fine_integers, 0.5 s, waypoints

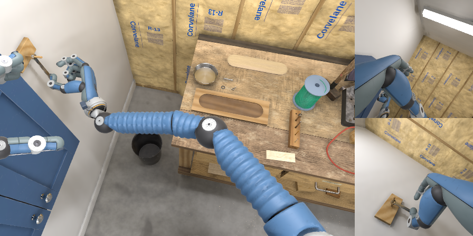R 1052 54 644, 76 65 3, 65 -76 2, 18, tips 29 44 176, 31 106 178, 11 70 119, -18 65 106. L 593 83 1103, 8 -92 -38, -97 2 -25, 154, tips 26 17 196, 37 -167 199, 7 -168 200, -22 -169 194. Camera 231 -19 1558, 37 -23 -90, -53 -85 0
105236,5424,64351,-17819,-6767,-18450,1806,2928,4401,17574,3095,10621,17799,1098,6972,11942,-1828,6453,10622,59326,8333,110254,13903,-16897,12059,15360,2645,1729,19639,3710,-16704,19850,701,-16765,19956,-2206,-16857,19366

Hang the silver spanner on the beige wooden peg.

98278,-1552,61352,-17648,-6916,-18432,1834,2936,4408,17574,3070,10604,17786,1057,6981,11883,-1827,6452,10633,59361,8350,110241,13927,-16916,12059,15360,2643,1727,19639,3710,-16703,19851,701,-16765,19956,-2208,-16856,19366
